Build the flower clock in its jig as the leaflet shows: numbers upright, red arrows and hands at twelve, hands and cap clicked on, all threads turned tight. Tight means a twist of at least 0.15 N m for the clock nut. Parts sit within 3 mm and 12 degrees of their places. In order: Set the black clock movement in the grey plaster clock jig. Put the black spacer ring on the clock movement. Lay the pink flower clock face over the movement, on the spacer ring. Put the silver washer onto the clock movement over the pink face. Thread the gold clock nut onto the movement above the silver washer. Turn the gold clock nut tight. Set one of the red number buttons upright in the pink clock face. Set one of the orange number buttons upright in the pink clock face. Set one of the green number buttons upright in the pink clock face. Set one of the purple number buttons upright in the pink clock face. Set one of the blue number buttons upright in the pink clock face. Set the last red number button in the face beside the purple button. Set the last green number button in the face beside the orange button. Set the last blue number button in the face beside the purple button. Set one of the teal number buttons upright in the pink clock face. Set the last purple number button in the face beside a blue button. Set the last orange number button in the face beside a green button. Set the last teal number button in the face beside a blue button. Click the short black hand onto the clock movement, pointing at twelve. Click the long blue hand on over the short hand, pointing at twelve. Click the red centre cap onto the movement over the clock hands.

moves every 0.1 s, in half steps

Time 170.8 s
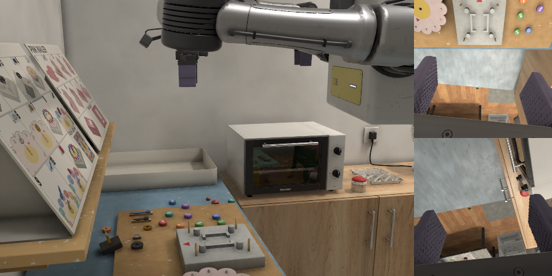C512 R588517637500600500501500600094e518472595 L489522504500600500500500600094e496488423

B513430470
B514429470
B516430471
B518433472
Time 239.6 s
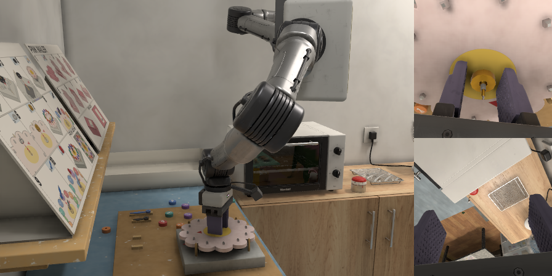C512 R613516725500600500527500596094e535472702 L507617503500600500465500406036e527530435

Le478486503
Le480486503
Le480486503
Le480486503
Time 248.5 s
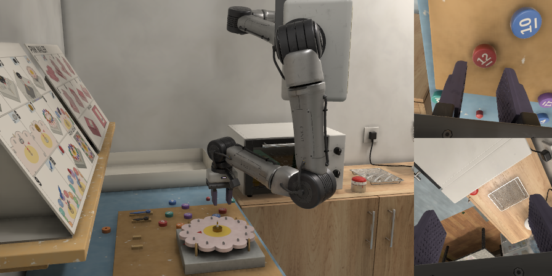C512 R613516725500600500527500596094e534472702 L511625573499600505402500481036e569591515

L500500500494500498500
hold
hold
L504512492500508500500
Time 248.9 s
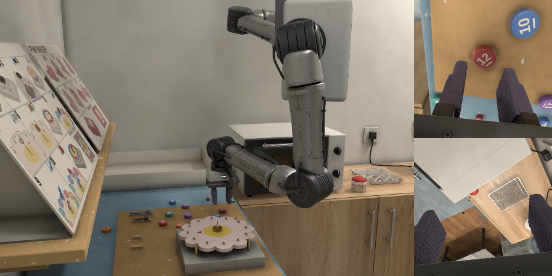C512 R613516725500600500527500596094e534472702 L511625573500600500402500481036e569591516

L505522482500516500500
L505526482500514500500
L501524490502508500480
L500516498
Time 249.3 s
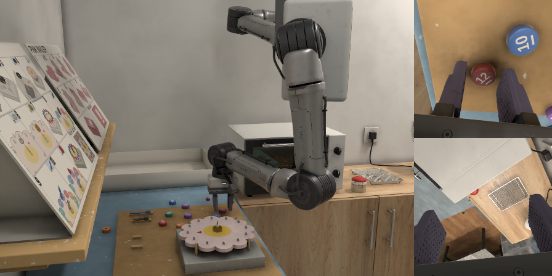C512 R613516725500600500527500596094e534472702 L512630570500600500400500490036e569591512

L500508500
hold
hold
hold
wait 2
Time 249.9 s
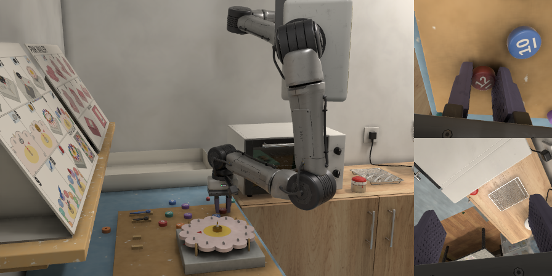C512 R613516725500600500527500596094e534472702 L512631570500600500400500491025e569591511

L497482490500510500500e485500485
L493462478500522500500e474500467
L481458453500548500500e456496438
L474464429500572500500e441486409
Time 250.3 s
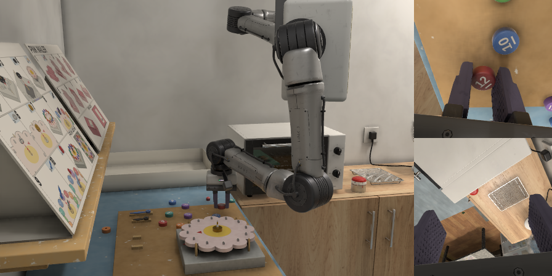C512 R613516725500600500527500596094e534472702 L510625565500600501401500510025e564591504

L469468416498582500500e432476392
L469470414500586500500e429464388
L469470416500588498500e431452388
L469470416500588498500e436440390
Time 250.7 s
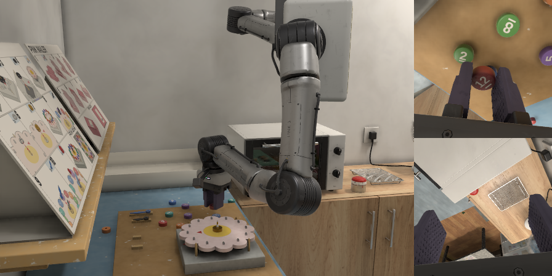C512 R613516725500600500527500596094e535472702 L504618547500600500427500568025e549583479

L469472416500586500500e440430393
L469474416500586500500
L469480414500588500500
L469488416500588500500
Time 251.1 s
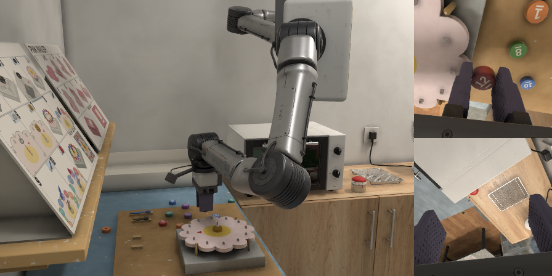C512 R613516725500600500527500596094e534472702 L497612528500600500484500599025e537566457

L471496416500588500500
L471500416500588500500
L469500418500584500500
L472500424500580500500
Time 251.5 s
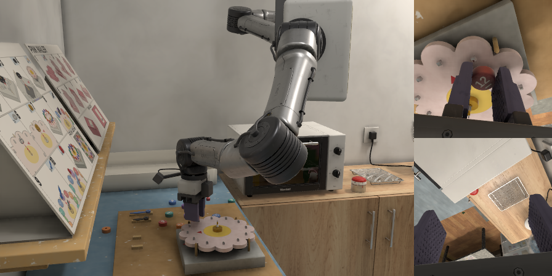C512 R613516725500600500527500596094e534472702 L491612510500600500547500588025e531546442

L478500439500564500500
L486500459500544500500
L493500480500522500500
hold
